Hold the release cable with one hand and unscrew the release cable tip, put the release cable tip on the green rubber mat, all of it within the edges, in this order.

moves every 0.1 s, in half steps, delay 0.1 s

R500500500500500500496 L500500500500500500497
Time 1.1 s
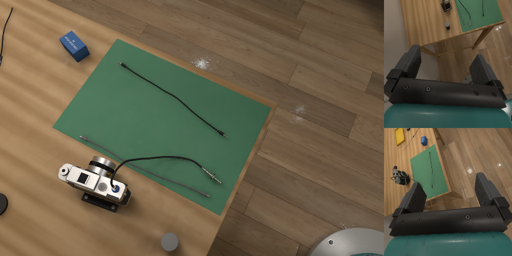C568 R578591346427553544560519577094 L553578223436564543571528565094

R484510491500496497500 L481498509503500503500
R462526476501492493493 L450496525507500507493
R442540463505488488500 L429496536510500509500
R427546455506484487494 L424496539512500511496
R421552453505482486500 L420500541515502511500
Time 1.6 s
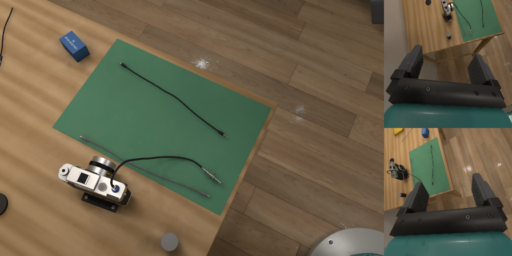C568 R569598340428556540556514582079 L542577228433558546569528566083

R420554451504482487494 L414502541515504511495
R420554451504482487500 L409506544515504511500
R420554451504480487493 L405512548517504511495
R421554453505480488500 L402520551519508512500
R420556451505480488494 L398528553519510512494
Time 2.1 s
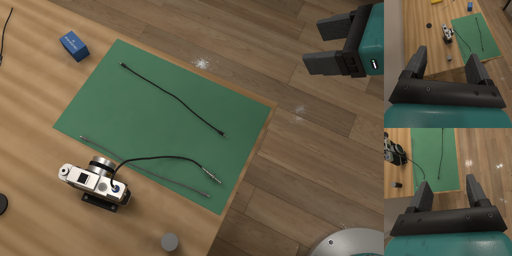C568 R546613327429564530542504591064 L517579241430544556570524568073

R420556451505480488500 L399534551520510510500
R420556454504480490494 L403542553522514509494
R420556454502478489500 L406554550520516508500
R421556456504478490493 L413562548520516505495
R423556457504480490500 L426568543519516503500
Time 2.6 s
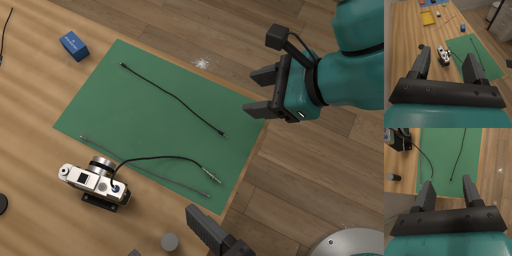C568 R524629314433572519523496597048 L491592256435527571576518562057

R420560457502478491500 L434576540517518502495
R420562460502478491500 L443582532516520501500
R420562463504478493500 L453580528517520499496
R423564465504478493500 L463578523514518499500
R424568471501478493500 L471578520511516497496
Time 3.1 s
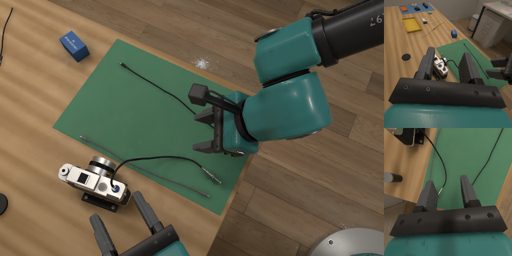C568 R502646302437577508502491600045 L475613265449514585586509550047

R435560479501480496500 L479574514510516495500
R448554488501484496500 L484572512510516495497
R467536494501490499500 L489570509508514497500
R487514499500496500500 L492566509507514495500
R499500501 L495548506506510497500
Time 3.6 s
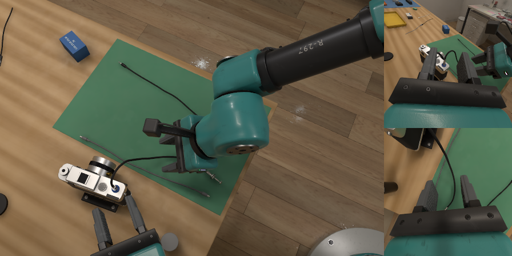C568 R488660297440580501487490599045 L471633269463508593593502537040

hold
L500502500500502500500
hold
hold
R497502500500500500494 L500502503500502500494
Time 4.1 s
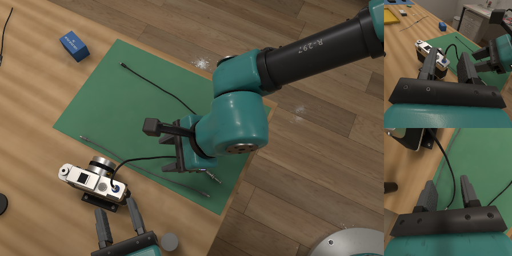C568 R489660298440580500487490599045 L470637270467507594594500533040

R489518503 L494512516500516500500
R478534507500500500492 L487522532500530500492
R472542507 L486526539500536500500
R472540504500500500496 L488524537500536500496
R476534503 L490520532500534500500
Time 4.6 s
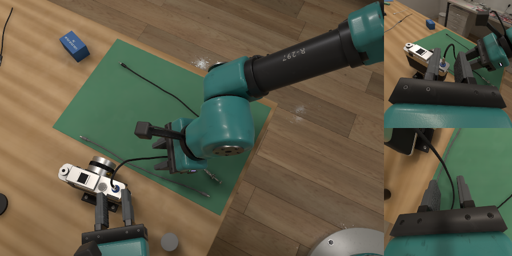C568 R484667299440580500487490599030 L468642276489507599599500511025

R479528502 L491512527500528500500
R485520502 L494506519501518501500
R490514502501500501470 L495504514501512501500
R494504500 L497502506500506500500
R499502499500500500500
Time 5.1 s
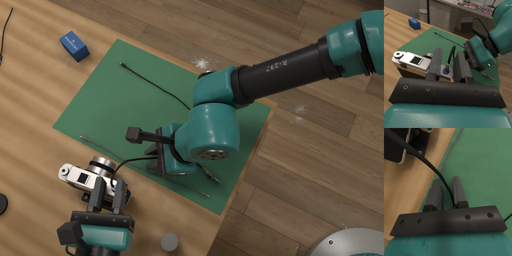C568 R479673299440580501487489599016 L466645282509507599600500491024

hold
L500500500
hold
R500498500
R500486500
R500476500
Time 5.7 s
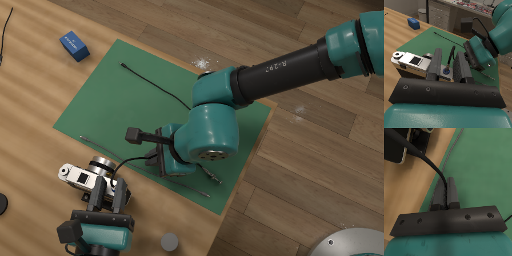C568 R479673299440580501487490599003 L466645282509507599600500491024

R500480500
hold
hold
hold
L500500500500500500491
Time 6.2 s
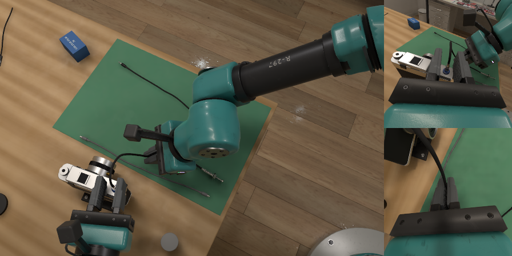C568 R479669299440580501487490599003 L466645282509507599600500491024

L503500500
L503500500500500500480
hold
hold
L500500500
